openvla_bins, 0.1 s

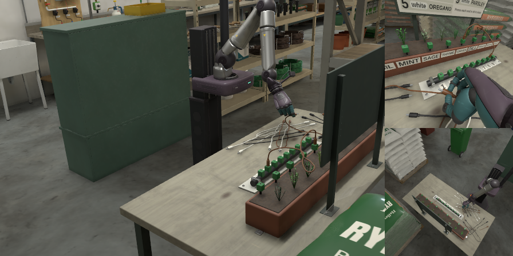R 493 -57 1957, 47 82 33, -1 38 -92, 1, tips 17 35 106, 18 57 108, 7 45 62, -10 43 56, -22 42 51. Base. Camera 845, -6 -92 -38

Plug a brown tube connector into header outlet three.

122 130 123 129 142 134 0 128 129 127 129 128 127 128 128 128 128 128 128 128 128 128 128 128 128
